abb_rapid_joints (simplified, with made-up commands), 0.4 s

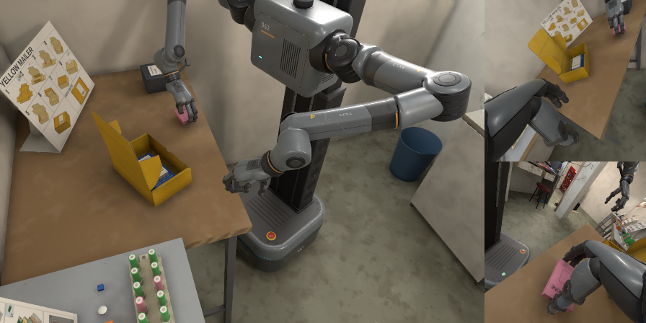R joints 62 106 -100 137 122 -28 -74, 320 -263 843, 0 2 -100, 13 99 2, 76, tips 17 -5 124, 27 88 125, 6 87 124, -13 42 57. L joints 48 102 -58 133 102 -36 -16, 470 242 975, -1 0 -100, -58 82 0, 60, tips 17 -9 123, 27 -84 124, 6 -85 124, -13 -41 67. Torso joints 672. Base. Camera 928 679 1743, -49 -49 -72, -75 66 5
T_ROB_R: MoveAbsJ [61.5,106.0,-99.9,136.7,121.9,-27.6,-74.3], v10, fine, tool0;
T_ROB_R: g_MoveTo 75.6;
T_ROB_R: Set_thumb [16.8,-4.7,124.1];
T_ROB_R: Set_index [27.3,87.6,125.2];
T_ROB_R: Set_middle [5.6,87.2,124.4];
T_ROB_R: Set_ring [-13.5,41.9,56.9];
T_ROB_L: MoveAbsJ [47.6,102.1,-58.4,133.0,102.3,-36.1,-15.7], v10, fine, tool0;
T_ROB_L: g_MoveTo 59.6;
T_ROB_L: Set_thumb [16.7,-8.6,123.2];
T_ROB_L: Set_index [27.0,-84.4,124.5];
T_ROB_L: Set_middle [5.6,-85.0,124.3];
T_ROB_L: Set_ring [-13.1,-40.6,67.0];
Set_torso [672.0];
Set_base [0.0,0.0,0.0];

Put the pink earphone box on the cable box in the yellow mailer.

T_ROB_R: MoveAbsJ [63.9,108.1,-96.7,135.8,117.7,-24.1,-55.1], v200, fine, tool0;
T_ROB_R: g_MoveTo 60.6;
T_ROB_R: Set_thumb [16.7,7.9,126.0];
T_ROB_R: Set_index [26.6,82.7,125.4];
T_ROB_R: Set_middle [5.6,78.9,123.3];
T_ROB_R: Set_ring [-13.4,42.2,56.2];
T_ROB_L: g_MoveTo 59.3;
T_ROB_L: Set_thumb [16.8,-8.5,123.2];
T_ROB_L: Set_index [27.1,-83.7,124.4];
T_ROB_L: Set_middle [5.6,-84.6,124.3];
T_ROB_L: Set_ring [-13.1,-40.7,67.0];
Set_base [-0.1,0.0,0.0];
